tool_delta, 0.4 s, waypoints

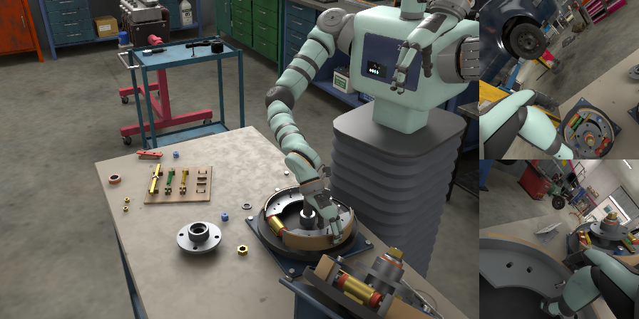R 203 745 858, 4 100 -9, 43 -10 -90, 41, tips 12 13 104, 20 67 106, 5 67 105. L 303 287 747, 0 100 0, 78 0 63, 81, tips 13 10 103, 18 -89 104, 3 -90 105. Base. Camera 814, -2 51 86, 100 3 0

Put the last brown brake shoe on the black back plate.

R501500505500501500485t500519496i499490498m500491498 L500500500500500500500 B500500500
